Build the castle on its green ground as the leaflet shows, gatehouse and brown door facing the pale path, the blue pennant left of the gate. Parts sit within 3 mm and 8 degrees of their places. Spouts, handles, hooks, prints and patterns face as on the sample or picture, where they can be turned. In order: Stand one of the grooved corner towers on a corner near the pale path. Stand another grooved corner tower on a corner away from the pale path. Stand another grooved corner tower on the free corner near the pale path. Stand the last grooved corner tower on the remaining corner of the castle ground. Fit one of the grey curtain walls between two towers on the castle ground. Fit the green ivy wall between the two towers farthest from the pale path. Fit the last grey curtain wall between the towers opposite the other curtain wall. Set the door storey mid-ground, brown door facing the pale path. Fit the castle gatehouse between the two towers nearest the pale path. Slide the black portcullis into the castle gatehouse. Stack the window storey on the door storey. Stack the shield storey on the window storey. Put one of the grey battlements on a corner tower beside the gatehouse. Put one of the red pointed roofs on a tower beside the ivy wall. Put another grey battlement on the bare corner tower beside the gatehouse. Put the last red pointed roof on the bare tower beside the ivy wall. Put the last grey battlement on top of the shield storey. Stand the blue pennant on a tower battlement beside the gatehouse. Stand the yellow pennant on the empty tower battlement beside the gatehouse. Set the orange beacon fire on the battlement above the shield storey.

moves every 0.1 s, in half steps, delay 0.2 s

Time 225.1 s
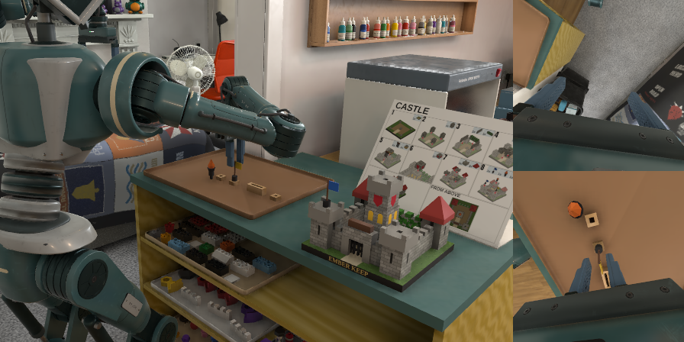C519 R487618587501600498569501572027e515576520 L375560652500600500407500537110e311516616

R500506500
hold
hold
hold
R500508500499500502500
R500516500
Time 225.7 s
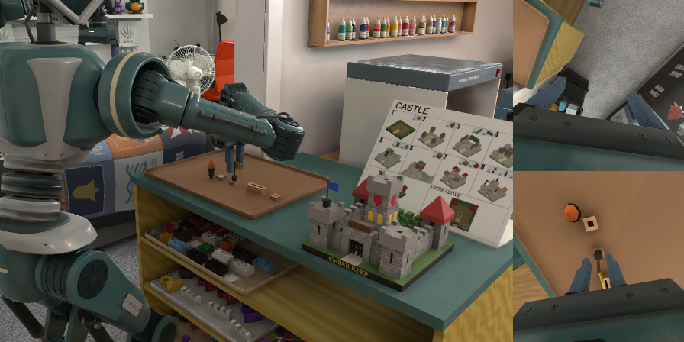C519 R487620588501600499569500572027e515576520 L375560652500600500407500537110e311516616

R498524499
R500526500
R500524500
R500518500
hold
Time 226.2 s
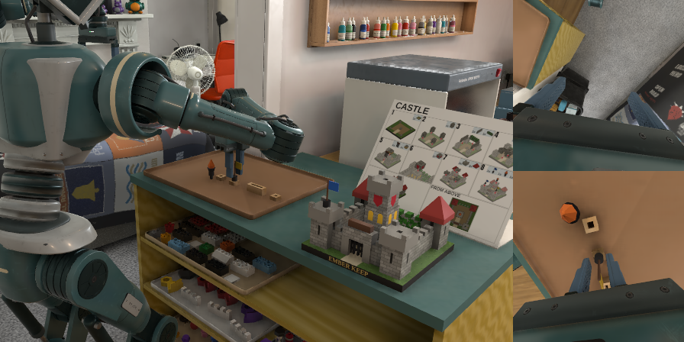C519 R487625588500600498569501572027e515578520 L375560652500600500407500537110e311516616

R500502500
R500500500500500500482
hold
hold
hold
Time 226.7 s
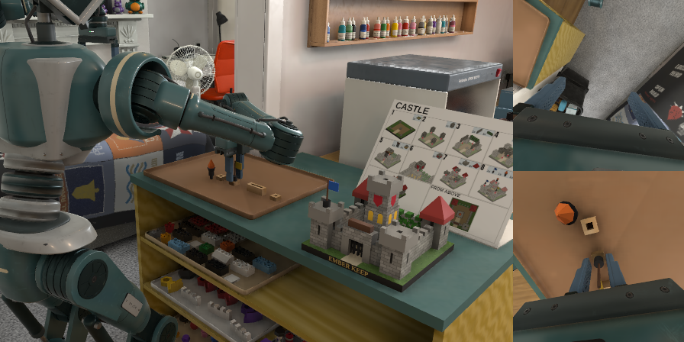C519 R487627588500600498569501572021e515578519 L375560652500600500407500537110e311516616

R500498500
R500490500
R501478498
R505464494500500500504
R511454485
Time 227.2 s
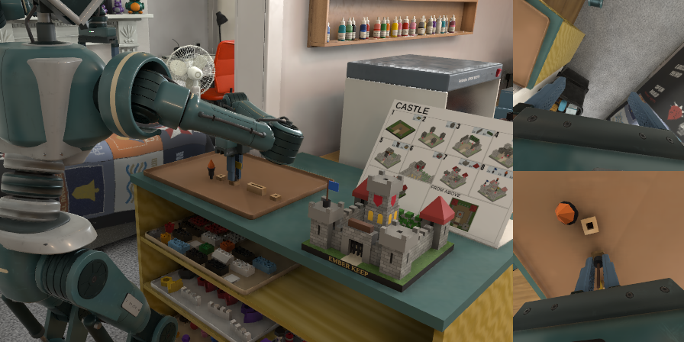C519 R487626588500600498569501572015e515578520 L375560652500600500407500537110e311516616

R526448464
R541446443
R552456424
R558466413
R560470410498500499500
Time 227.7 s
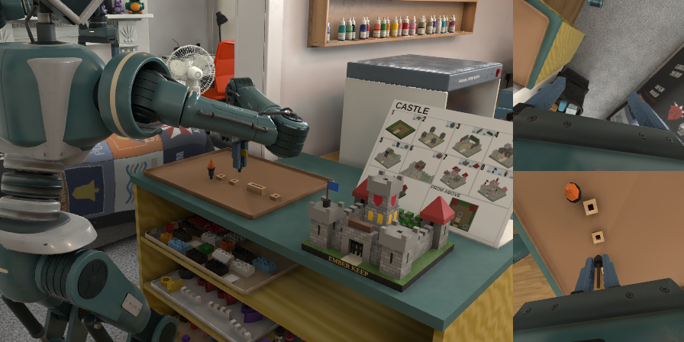C519 R493613578500600499569501572015e518568507 L375560652500600500407500537110e311516616

R560470410
R561470411
R561470411498500499500
R561472411e456422414
R561472411e450434422
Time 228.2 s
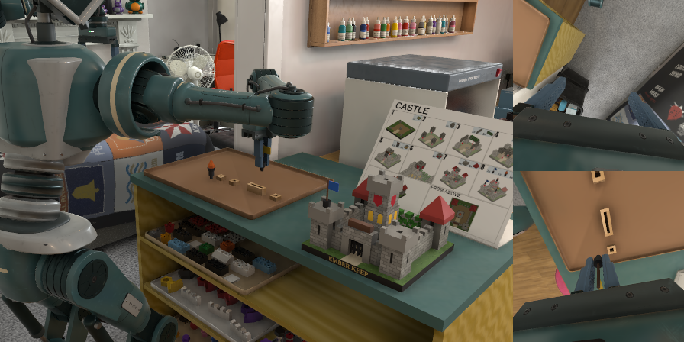C519 R509605555501600498569501572015e514547479 L375560652500600500407500537110e311516616

R563470410498500499500e447444430
R561470411
R563470410
R561472411
R561472411
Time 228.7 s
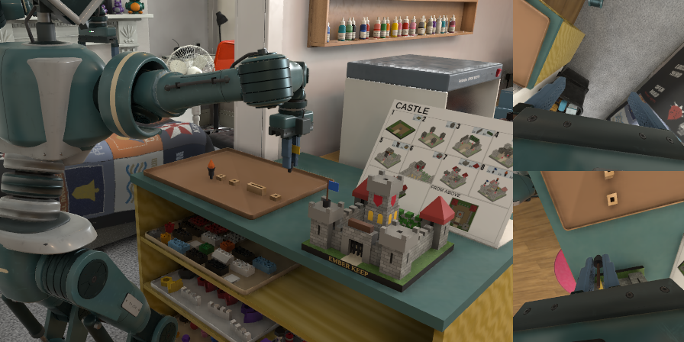C519 R525597531501600497569501572015e500532460 L375559652500600500407500537110e311516616

R561470411498500499500
R561470411
R561470411497498498500e477498481
R563470410
R563472410
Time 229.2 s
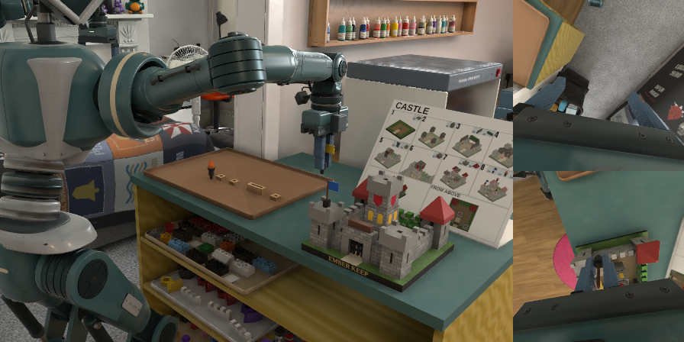C519 R541589507501600497569501572015e490528453 L375560652500600500407500537110e311516616

R561472411
R561474411
R561478408
R563488410497500498500
R558504416
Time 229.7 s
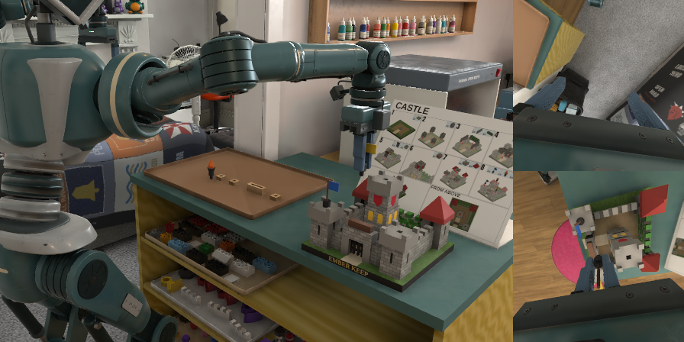C519 R558581483501600497569502573015e490528452 L375559652500600500407500537110e311516616

R550522427
R535546451
R520564475
R509568491e507526497
R501560498e502524494
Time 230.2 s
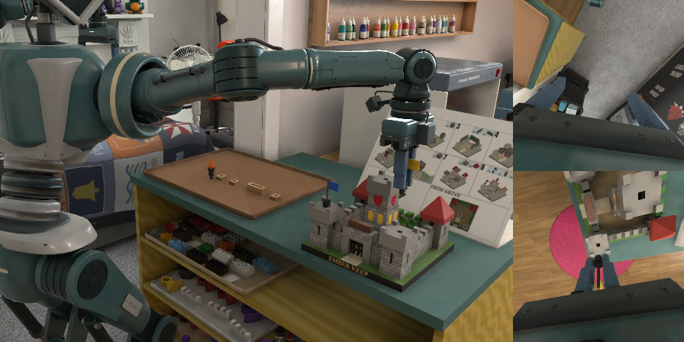C519 R570587464502600496569502573015e495532455 L375559652500600500407500537110e311516616

R500542503
R499526502
R499512502
R500504500
hold
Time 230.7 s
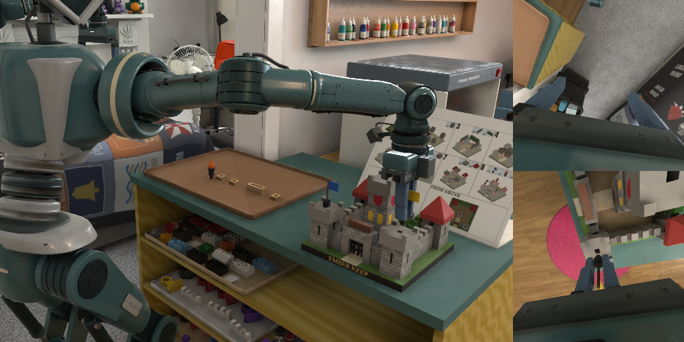C519 R570599464502600495568502573015e495536454 L375560652500600500407500537110e311516616

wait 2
R499502502
R497506500
R497510500
R497510500502500501500
R499510502
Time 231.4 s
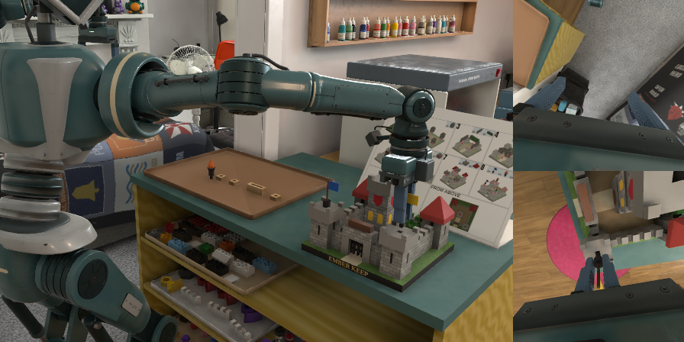C519 R570600464502600495569502573015e495536454 L375560652500600500407500537110e311516616

R500510500
R500512500
R500510500
R500510500
R500510500
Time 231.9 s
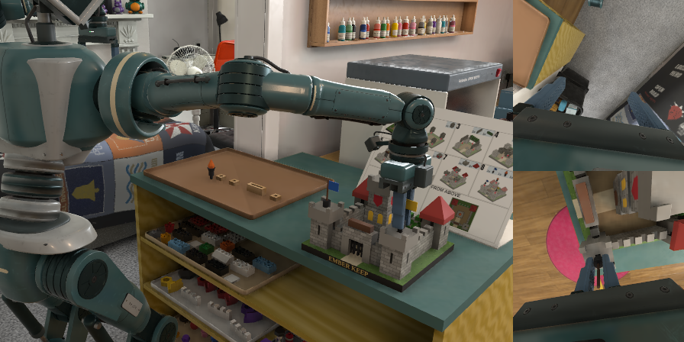C519 R570603464502600496568502573015e496537454 L375559652500600500407500537110e311516616

R500510500
R500510500
hold
R500500500
hold
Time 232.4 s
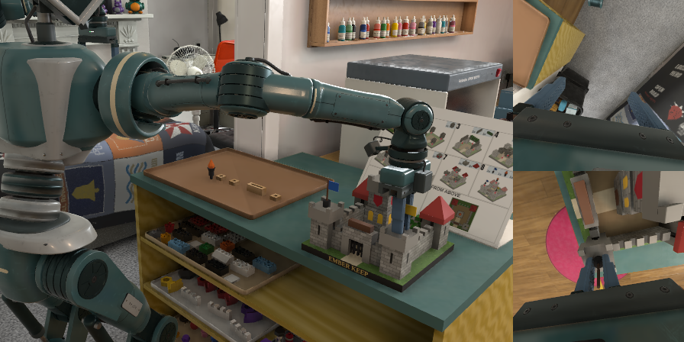C519 R570605464502600496568502573015e496537454 L375560652500600500407500537110e311516616

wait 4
R500500500500500500510
R500500500500502500509
hold
R500500500500500500500
hold
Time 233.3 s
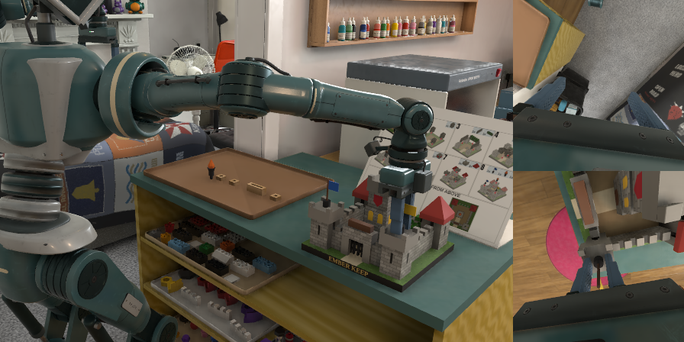C519 R570605464502600496569502572024e496537454 L375560652500600500407500537110e311516616

R500492500
R500480500
R500460500
R500442500
R495430504
R487426515500500500510
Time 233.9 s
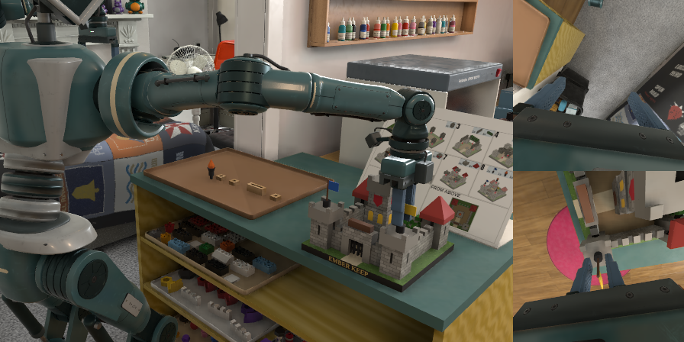C519 R570597464502600496569502573024e495535454 L375559652500600500407500537110e311516616

R470438538500498500500
R454456561500496500500
R441476578502496501500e473484483
R435494586502496501500e479492485
R434508588502496501500
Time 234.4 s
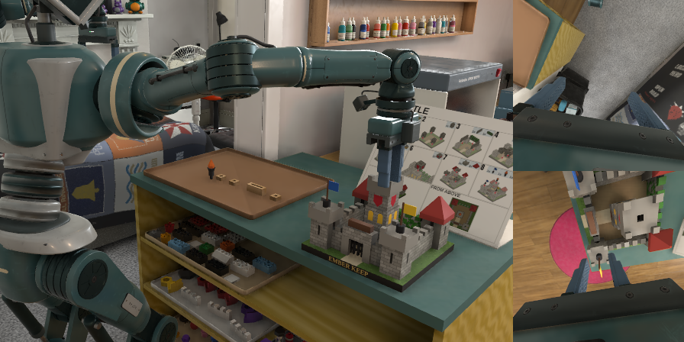C519 R561583476502600496567502574034e489528452 L375559652500600500407500537110e311516616

R433514590502494501500
R433518590
R434518588502496501500
R434518588502496501500
R434518588502494501500
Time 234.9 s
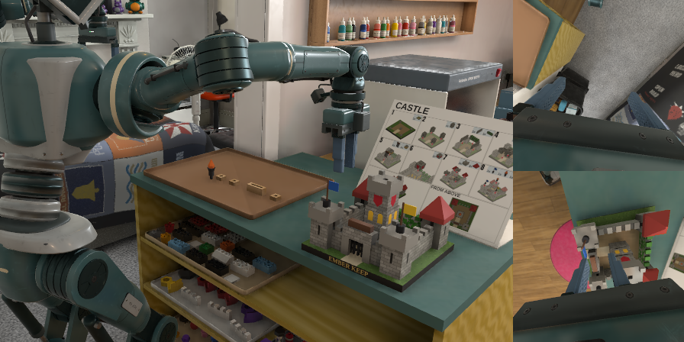C519 R541587502502600496564501577034e487526451 L375560652500600500407500537110e311516616

R435518586500494503500e527512517
R434518588
R434518588502496501500
R433518590502494501500
R435516586
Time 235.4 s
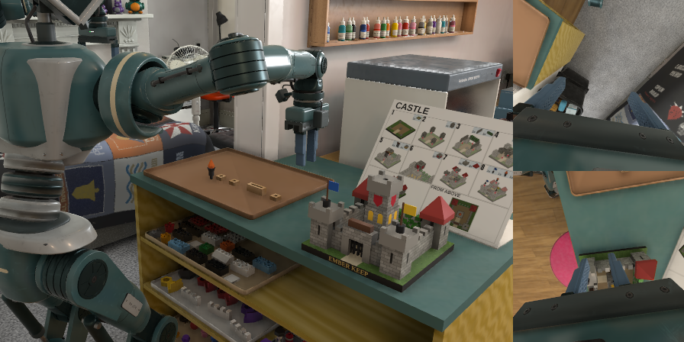C519 R524592525502600496560502580034e495529457 L375559652500600500407500537110e311516616

R434518588502496501500
R434518588502496501500
R434518585502494501500
R432518587
R434516588502496501500
